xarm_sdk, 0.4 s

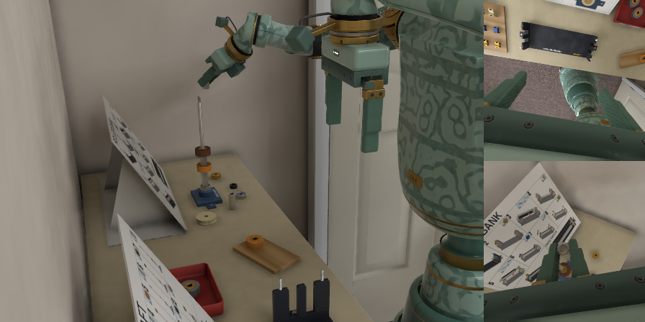R 503 -454 328, 53 -53 -65, -71 -71 0, 17. L 420 278 419, 1 -1 -100, 1 -100 1, 110. Base. Camera 722 959 671, -20 -91 -37, -97 23 -4
right.set_servo_cartesian([502.9, -453.6, 327.6, 180.0, -49.2, -45.0])
right.set_gripper_position(129)
left.set_servo_cartesian([420.4, 278.0, 419.0, 179.7, -0.3, 0.5])
left.set_gripper_position(850)
base.move(0.0, 0.0, 0.0)

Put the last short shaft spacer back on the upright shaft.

right.set_servo_cartesian([527.5, -431.1, 320.9, 180.2, -49.5, -47.5])
right.set_gripper_position(73)
left.set_servo_cartesian([420.5, 278.2, 418.9, 179.6, -0.3, 0.5])
base.move(0.2, 0.2, 0.0)
